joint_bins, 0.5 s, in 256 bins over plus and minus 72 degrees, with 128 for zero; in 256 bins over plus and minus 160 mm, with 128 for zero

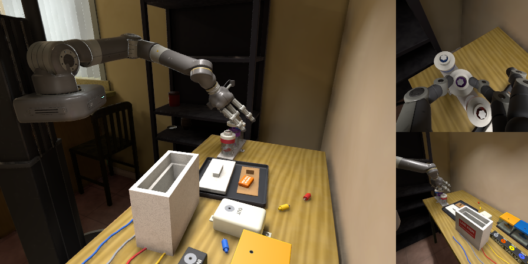R joints -66 82 -76 108 -37 -71 -148, 721 176 164, 56 21 -80, 38 -93 2, 33, tips 0 -32 176, 30 104 172, 0 25 178, -30 104 172. Torso joints 856. Base. Camera 477 -831 478, 7 93 -35, 100 -8 -1

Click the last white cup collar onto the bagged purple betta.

129 132 131 127 133 129 126 31 128 128 128 128 128 128 128 128 128 128 128 128 125 128 128 128
